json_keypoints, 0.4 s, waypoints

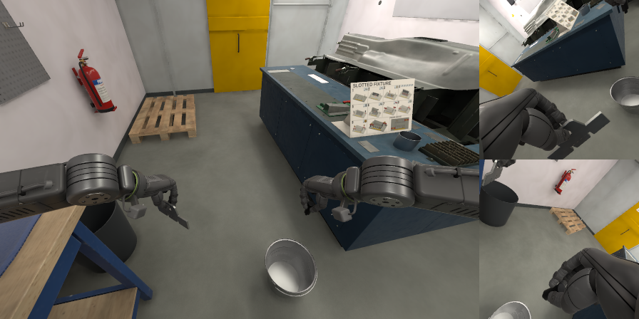R 417 -181 938, 0 1 -100, 87 50 0, 6, tips 11 28 104, 19 44 104, 4 50 105, -8 36 47, -18 35 43. L 423 184 937, 0 -1 -100, -87 50 0, 0, tips 12 -32 104, 19 -44 106, 4 -45 106, -8 -36 47, -18 -35 43. Base. Head 0 40. Camera 135 -1 1334, 77 0 -64, 0 -100 0
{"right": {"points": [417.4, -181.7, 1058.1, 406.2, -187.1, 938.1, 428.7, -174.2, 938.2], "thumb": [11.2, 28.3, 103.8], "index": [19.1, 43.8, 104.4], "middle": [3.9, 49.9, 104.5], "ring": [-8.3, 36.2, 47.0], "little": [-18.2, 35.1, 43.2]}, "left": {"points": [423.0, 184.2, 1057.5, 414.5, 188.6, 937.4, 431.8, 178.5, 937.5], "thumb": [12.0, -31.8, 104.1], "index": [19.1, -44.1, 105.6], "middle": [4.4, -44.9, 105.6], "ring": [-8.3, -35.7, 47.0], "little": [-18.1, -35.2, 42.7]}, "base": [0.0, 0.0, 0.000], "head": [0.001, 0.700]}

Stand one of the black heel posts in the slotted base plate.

{"right": {"points": [418.8, -181.2, 1057.8, 410.0, -185.2, 937.8, 427.3, -175.2, 937.9], "thumb": [9.4, 43.0, 98.6], "index": [18.9, 43.1, 104.1], "middle": [4.7, 36.8, 97.9], "ring": [-8.5, 35.5, 46.5], "little": [-17.6, 34.3, 43.0]}, "left": {"points": [424.4, 184.6, 1057.5, 415.7, 188.9, 937.4, 433.0, 178.9, 937.5], "thumb": [13.5, -47.9, 98.0], "index": [17.4, -34.5, 101.1], "middle": [4.3, -38.2, 102.0], "ring": [-8.4, -35.8, 46.8], "little": [-17.8, -35.2, 42.7]}, "base": [-36.0, -21.4, 0.032], "head": [0.003, 0.699]}
